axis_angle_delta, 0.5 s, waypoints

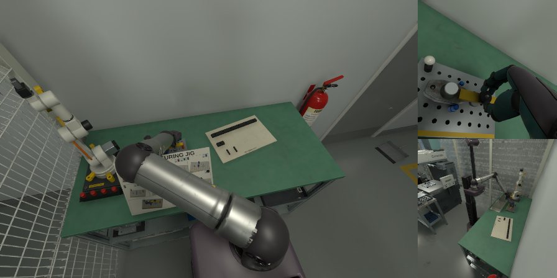R 641 225 90, 1 1 -100, 98 -22 1, 15, tips 7 38 122, 25 66 125, 6 69 125, -10 43 56, -22 42 51. Base. Head -11 53. Camera 18 142 926, 59 -12 -80, -20 -98 0

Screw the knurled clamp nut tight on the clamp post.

position: -0.2 0.0 0.0; rotation: 0.00 0.02 -1.00 15.7; gripper: 0.0; thumb: 2.1 3.5 -2.0; index: -0.5 -2.2 -0.9; middle: -0.1 -2.3 -1.0; ring: 0.0 0.1 0.0; little: 0.1 -0.1 0.1
base: 0.0 0.0 0.0
